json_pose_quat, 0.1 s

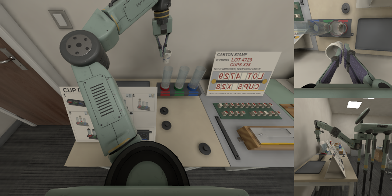R 761 -84 308, 0 -15 -99, 0 99 -15, 4. Base. Head 0 50. Camera 233 0 555, 64 0 -77, 0 -100 0
{"arm": {"position": [0.761, -0.084, 0.308], "rotation": [0.000, -0.001, -0.997, 0.076], "gripper": 0.004}, "base": [0.000, 0.000, 0.000], "head": [0.000, 0.874]}

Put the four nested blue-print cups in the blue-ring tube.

{"arm": {"position": [0.751, -0.117, 0.322], "rotation": [0.001, -0.002, -0.997, 0.077], "gripper": 0.000}}
